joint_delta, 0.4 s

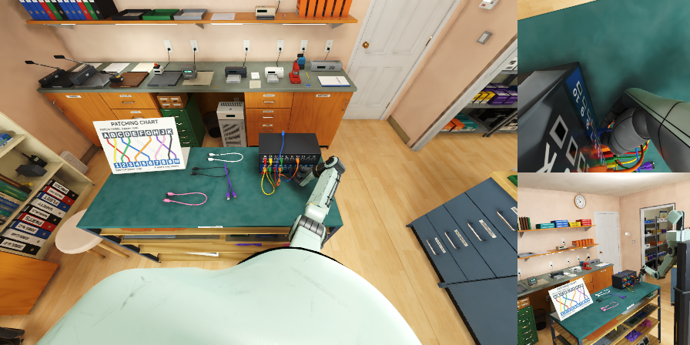R joints 1 34 61 41 -93 115, 719 179 919, 24 94 -24, -29 -17 -94, 0, tips 12 53 145, 21 75 150, 8 54 76, -14 52 68. Torso joints 703. Base. Head 30 52. Camera 93 35 1677, 53 31 -79, 50 -87 0

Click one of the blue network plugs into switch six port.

R490499507492512526500t512525489i506467486m500499501r500499500 B500500500 E500500
